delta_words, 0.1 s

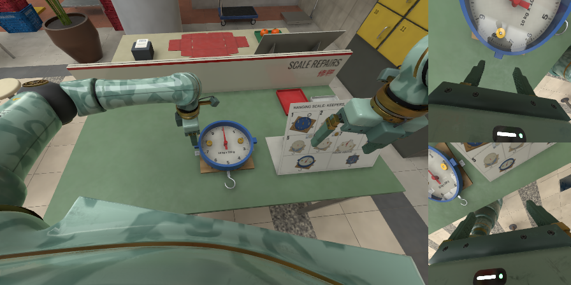R 306 322 194, 0 100 0, 99 0 -16, 110. L -77 479 332, 0 100 -1, 18 -1 -98, 62. Base. Head 9 58. Camera 633, 0 85 53, 100 0 0

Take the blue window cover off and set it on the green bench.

R right 0 L right 3 down 10 away 2 cw 4 B500500500 E500500
